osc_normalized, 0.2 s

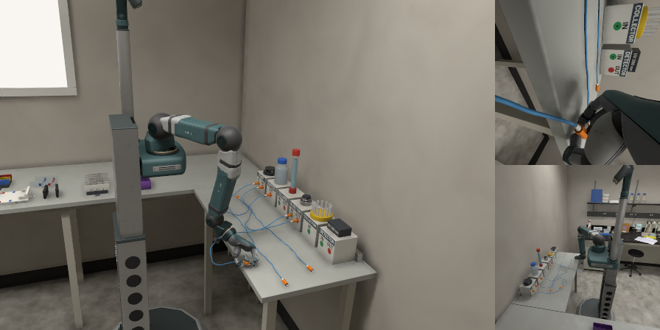R 313 -390 4, -12 -74 -66, 99 -16 0, 1, tips 18 34 104, 19 57 104, 6 44 71. Camera -189 -1581 897, 35 87 -34, 93 -36 4

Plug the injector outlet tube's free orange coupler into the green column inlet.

[0.046, 0.002, 0.024, 0.000, 0.000, 0.015, 1.00, 0.007, 0.048, -0.018, 0.005, -0.044, -0.013, 0.000, 0.000, -0.016]
